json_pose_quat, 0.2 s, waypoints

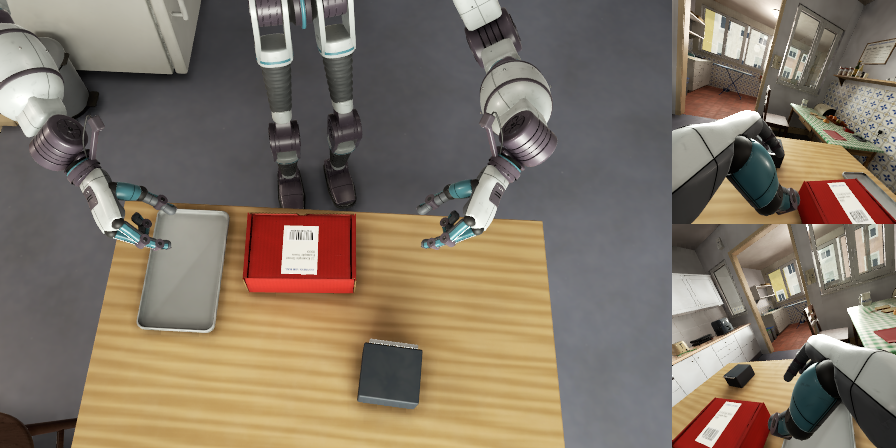R 567 -383 211, 23 76 -60, 97 -18 14, 38, tips 21 17 153, 21 98 155, 8 54 92. L 670 126 217, -5 -79 -61, -97 18 -15, 37, tips 21 -18 153, 21 -98 155, 9 -54 93. Camera 1110 -155 1295, -40 9 -91, 20 98 1
{"right": {"position": [0.567, -0.383, 0.211], "rotation": [0.233, -0.668, -0.596, -0.380], "gripper": 0.038, "thumb": [0.021, 0.017, 0.153], "index": [0.021, 0.098, 0.155], "middle": [0.008, 0.054, 0.092]}, "left": {"position": [0.670, 0.126, 0.217], "rotation": [0.292, 0.548, -0.709, 0.333], "gripper": 0.037, "thumb": [0.021, -0.018, 0.153], "index": [0.021, -0.098, 0.155], "middle": [0.009, -0.054, 0.093]}}

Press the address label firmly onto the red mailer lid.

{"done": true}
